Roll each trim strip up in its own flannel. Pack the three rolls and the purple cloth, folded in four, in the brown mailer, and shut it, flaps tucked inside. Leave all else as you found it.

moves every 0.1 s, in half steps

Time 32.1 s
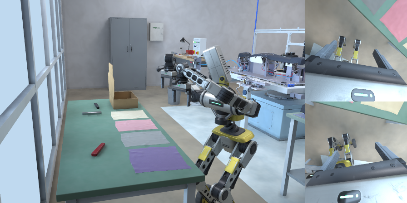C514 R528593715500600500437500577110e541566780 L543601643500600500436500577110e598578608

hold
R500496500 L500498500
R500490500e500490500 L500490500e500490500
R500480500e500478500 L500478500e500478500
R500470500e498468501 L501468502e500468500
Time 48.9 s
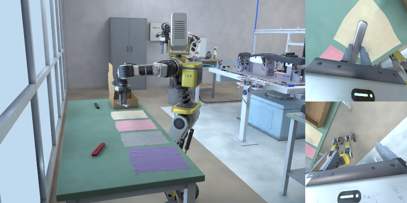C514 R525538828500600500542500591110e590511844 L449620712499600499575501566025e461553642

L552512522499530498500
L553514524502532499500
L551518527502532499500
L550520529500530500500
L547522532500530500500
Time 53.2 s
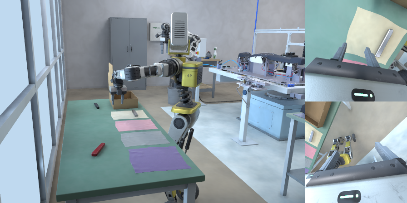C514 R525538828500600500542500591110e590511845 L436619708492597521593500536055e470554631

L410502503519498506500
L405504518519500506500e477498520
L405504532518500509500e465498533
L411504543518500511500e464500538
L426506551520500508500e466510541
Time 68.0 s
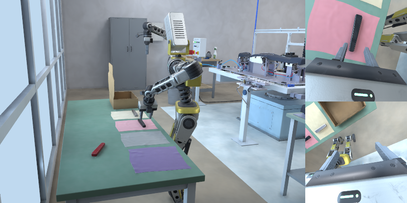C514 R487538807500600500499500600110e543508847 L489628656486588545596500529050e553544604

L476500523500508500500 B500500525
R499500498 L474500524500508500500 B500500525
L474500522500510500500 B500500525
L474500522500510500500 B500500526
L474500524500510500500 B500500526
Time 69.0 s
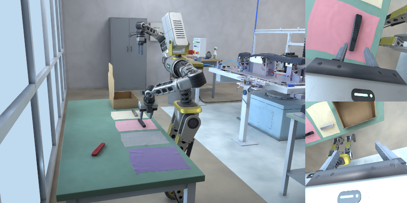C514 R474538792500600500480500598110e521508843 L489628656486588545595500530050e558555601

R501500502 L474500524500510500500 B500500525
L474500524500510500500 B500500524
L474500524500510500500 B500500524
L474500522500510500500 B500500524
L476500521500508500500 B500500523
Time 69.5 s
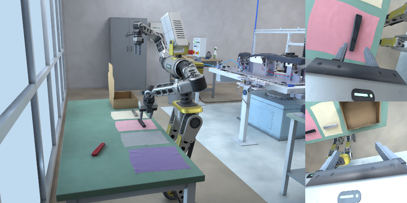C514 R469538785500600500471500596110e511508839 L489628656486588545595500530050e559560601

R501500502 L476500521500508500500 B500500522
L476500523500510500500 B500500522
L476500523500510500500 B500500522
L477500520500508500500 B500500522
R503500501500502500500 L479500520500508500500 B500500521
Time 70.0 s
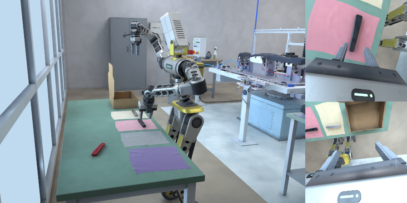C514 R465538778500600500464500593110e502508835 L489628656486588545595499530050e560565602

L479500520500508500500 B500500520
R501500502 L477500520498508501500 B500500520
R501500502 L477500519498508501500 B500500519
R501500502 L481500517500508500500 B500500518
R501500502 L481500519500508500500 B500500518
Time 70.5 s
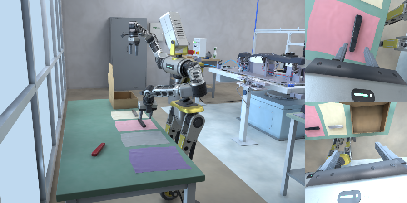C514 R462538772500600500458500591110e495509831 L489628657487588545596499529050e561568603

R501500502 L481500517501508502500e472504503 B500500517
R501500502 L482500517501508502500e472500503 B500500516
R501500504500502500500 L482500517500506500500 B500500515
L484500516500506500500 B500500515
R501500502 L484500514500506500500 B500500514
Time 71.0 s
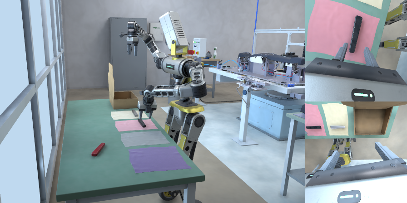C514 R460538767500600500453500588110e489509828 L488628657487588545596500529050e561569604

R501500502 L485500512500506500500 B500500513
R501500504 L486498513500506500500 B500500512
R501502504500502500500 L486498513500504500500 B500500511
L487500511500504500500 B500500510
R501500502 L489502510500504500500 B500500509
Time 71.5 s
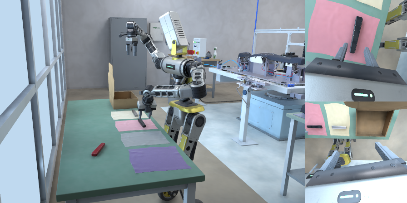C514 R459538763500600500450500587110e485510826 L488628657487588545596500528050e561570605

L491500510500504500500 B500500508
R501500504 L491500510500504500500 B500500507
R501500504 L491500510500504500500 B500500506
R501500504500502500500 L492500507 B500500505
L493500504500502500500 B500500505
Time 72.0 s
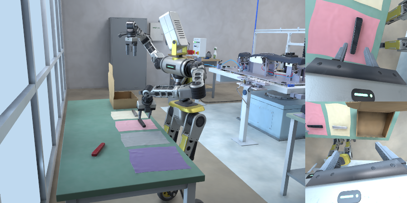C514 R459538762500600500449500586110e483510825 L487628658487588545596500528050e561571606

R501500502 L495500504 B500500504
R501500504 L497500503500502500500
L497500503500502500500 B500500501
R501500504500502500500 L497500503
L497500503
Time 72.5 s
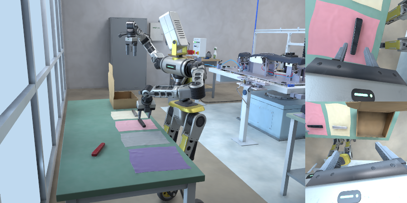C514 R459538762500600500449500586110e482511824 L487628658488588545596500527050e560572607

R501500502
hold
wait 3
R499500503
R498500505497502499500
R497502510496504499500
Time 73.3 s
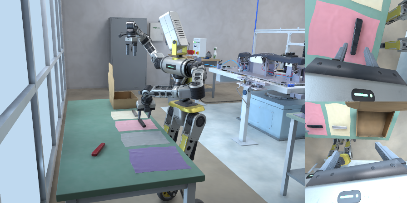C514 R459538763500600500449501586110e482512825 L486628659488588545596500527050e560572607

R496504512494506500500e507512514
R494506515491508499500e511516520
R496506518490508497500e510522522
R494508521488510496500e508530523
R493512522486510496500e507536525
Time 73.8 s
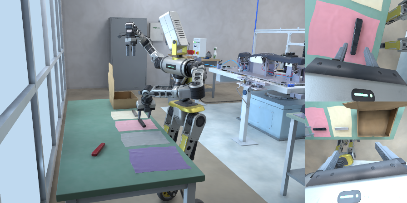C514 R457540767502600491456509589110e484517830 L486628659488588545596500527050e560572607

R492514520485510494500e505540526
R493516517483508493500e501544523
R492520513483508493500e501550523
R492524509482506491500e496554520
R493526504480504492500e491558516
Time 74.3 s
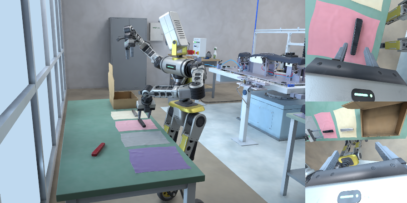C514 R455545771507596474464526590110e484530837 L486628659488588546596500527050e560572607

R492526496480500492500e485562512
R494526487482498489500e477556501
R495526479482494489500e473556496
R496524470482492491500e465554491
R498522463485488493500e460550482
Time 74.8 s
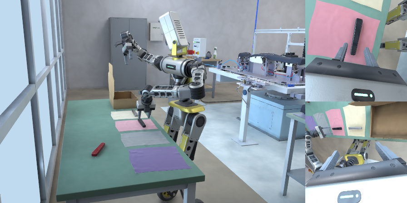C514 R454552767517589458465545582110e478546837 L486628659488588545596500527050e560572607

R501520455489484493500e455546473
R505516447491482492500e450538464 Le499496498
R507510440492480496500e447524463
R513504434496478499500e441516451
R517502433498476501500e444502447
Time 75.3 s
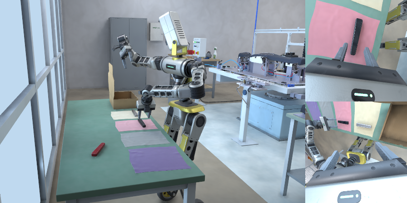C514 R455555753528585455454553571110e464555827 L486628659488588545596500527050e560571607

R521500438501478504500e450492447
R523498439504478507500e454482446 Le500498500
R525498443508478510500e458472445 Le500500500
R526498447510480511500e463466443
R526496453513482513500e471458447 Le501506502
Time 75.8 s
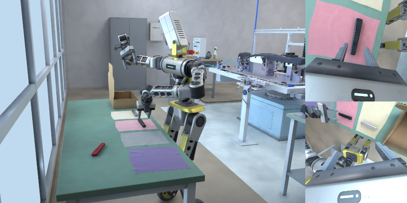C514 R462555737530589467436545563110e452550812 L486628659488588545596499527050e560571607

R526498459513482514500e479450450
R524498464514486516500e484450455
R521498469515488518500e489448457
R519500475515490518500e495448460
R516502478515492518500e500448464
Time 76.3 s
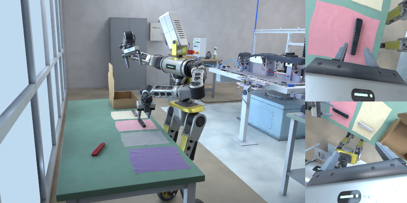C514 R468555727519597484423525558110e448536799 L486628659488588545596500527050e560572607

R511502483514494516500e504450469
R509502489513496514500e506456475
R506502492512496515500e507460478
R504500492509498514500e510464480
R502500495508500512500
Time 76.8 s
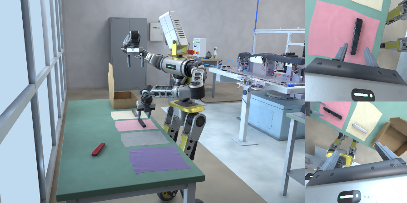C514 R470555724505600496418506557110e450524792 L486628659488588545596500527050e560572607

R501500497507500508500e507478489
R501500497504498507500
hold
hold
hold
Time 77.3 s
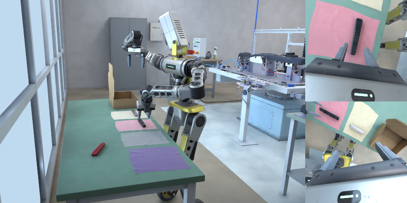C514 R471555723500600500418500557110e451521790 L486628659488588545596500527050e560572607

R508514491502496499460 L502502499497500499478
R516532478502490499460 L506504500495500498500
R522550465500482500460e491506467 L510506499491500499500
R528562459500476500460e489508457 L514508497489500498500
R532568457500474500460 L515510499486500496500
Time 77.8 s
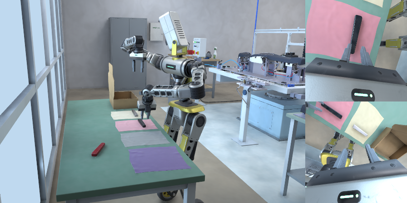C514 R475565717500600501411500546040e449522783 L489629658489591540596500527028e560571607

R530570458500474500500 L514510497486500496500
R528572459500476500500 L515510499489500498500
R526572459497474499500 L514508497489500498500
R527572461497474499500e493526448 L514508497488500496500
R524574464500474500500e494526447 L515508499488500496500
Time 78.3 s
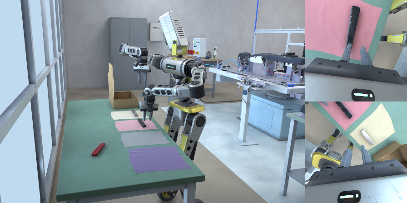C514 R483585706500600500403500523029e446529767 L492632658492595529596500527028e559571607

R524574464500474500500e496532446 L515510499486500496500
R522576467500476500500e498538450 L514510497487500498500
R521576468498476501500e500540451 L514508497489500498500
R519576468498476501500e500544456 L516508497488500496500
R517576471500476500500e505542454 L515508499488500496500
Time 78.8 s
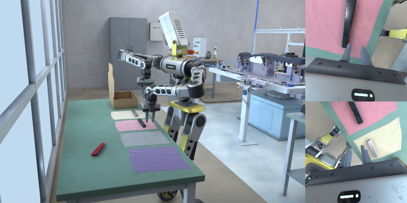C514 R489605697500600501400500500029e445539753 L496634657495598517596500527028e558570607

R516578473500476500500e505540460 L515510499486500496500
R514578474499480498500 L515510499486502496500
R512578475500482500500 L515508499488502496500
R511580477498484501500 L514508497489500498500
R512580479498484501500 L514508497489500498500
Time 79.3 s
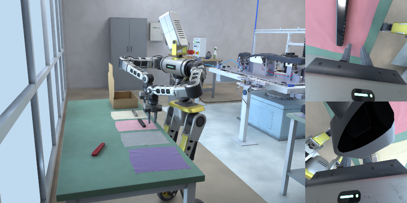C514 R492627690500600501402500481029e448552742 L500637657498600505596500526028e555571607

R507566485500488500500 L513506500490500497500
R505546490500490500500 L508504499492500496500
R502524495
hold
hold
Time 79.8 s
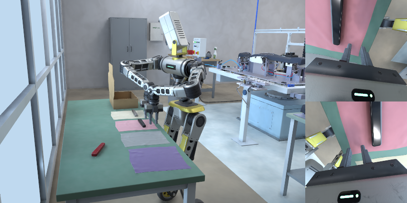C514 R494638687500600501404500474029e450558738 L502638657500600500596500526028e554571608

hold
hold
R500504500 L500506500
R499510498498500501500 L499512498
R499514498 L499516498
R499512498 L500514500
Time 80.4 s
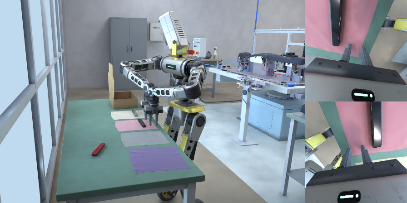C514 R494640687500600500403500474029e450559739 L502640656500600500596500526028e554572608

R500508500499500498500 L500508500
hold
hold
hold
L500502500
R498502501
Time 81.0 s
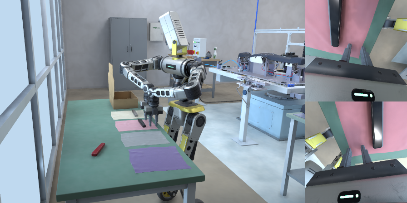C514 R494641687500600500404500474029e450560739 L502641656500600500596500526028e554573608

R498504501
L498502501
hold
L500502500
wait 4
R502502499 L500502500
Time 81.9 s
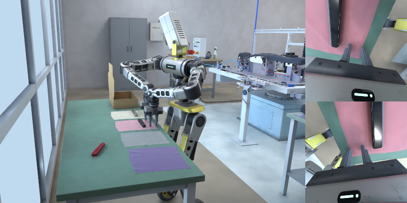C514 R493641687500600500403500474029e450560739 L502641657500600500596500526028e554573608

hold
R500502500 L500502500
R498502501 L500502500
hold
R500502500 L500502500
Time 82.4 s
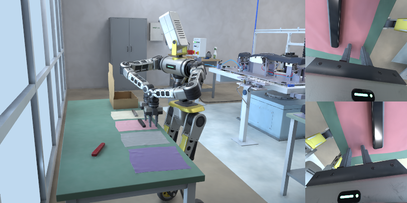C514 R493642687500600500403500474029e450561739 L502642656500600500596500526028e554573608

R500504500 L500502500
hold
L500502500
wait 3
R500502500 L500504500
R500504500
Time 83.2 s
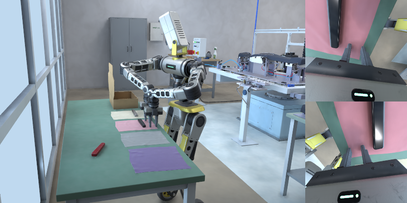C514 R494642687500600500403500474029e450561739 L502642656500600500596500526028e554573609

R500504500
R500504500500500500497 L500506500
R500506500
hold
hold
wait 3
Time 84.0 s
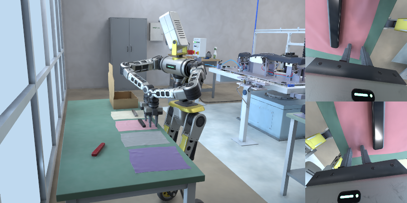C514 R494642687500600499404500474026e450561739 L502642656500600500596500526028e554573609

R500506500500500500503
hold
hold
R500506500500500500497
hold
hold
